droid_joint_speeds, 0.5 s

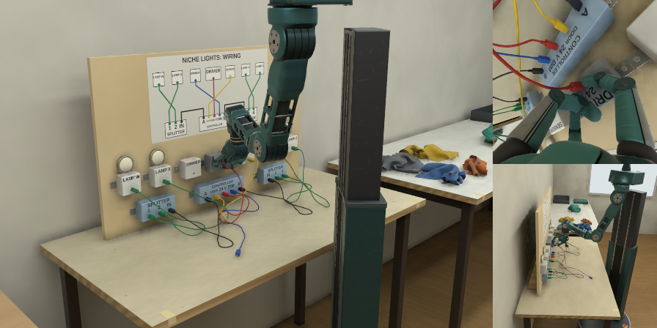R joints 63 15 95 -9 -104 -21, 301 -438 172, 39 -57 -73, 60 -44 66, 33, tips 0 30 105, 19 11 146, -20 12 146. Torso joints 839. Base. Camera 151 1479 735, 4 -96 -28, -100 -3 -1

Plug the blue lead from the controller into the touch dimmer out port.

[0.00, 0.00, -0.01, 0.00, 0.00, 0.00, 0.77, 0.000, 0.000, 0.002, -0.006, -0.004, 0.013, 0.009, -0.004, 0.012, 0.000, 0.000, 0.000, 0.000]
